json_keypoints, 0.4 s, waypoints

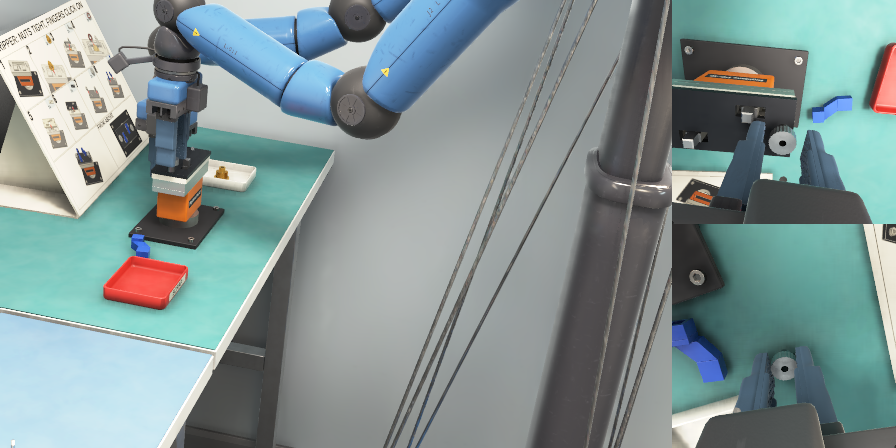R 636 -151 888, 0 0 -100, 99 -14 0, 20. L 560 55 1001, 0 0 -100, 10 100 0, 32. Base. Camera 120 1462 1541, 11 -91 -39, -98 -17 12
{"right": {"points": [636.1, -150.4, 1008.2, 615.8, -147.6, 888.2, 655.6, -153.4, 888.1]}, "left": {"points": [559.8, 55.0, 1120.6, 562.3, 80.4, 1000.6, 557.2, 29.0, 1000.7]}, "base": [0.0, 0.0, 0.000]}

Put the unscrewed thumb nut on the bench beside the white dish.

{"right": {"points": [636.0, -150.0, 1008.2, 597.4, -144.6, 888.4, 673.8, -155.6, 888.1]}, "left": {"points": [560.2, 54.7, 1120.4, 560.9, 64.6, 1000.4, 559.0, 44.7, 1000.5]}, "base": [0.0, -0.1, 0.000]}
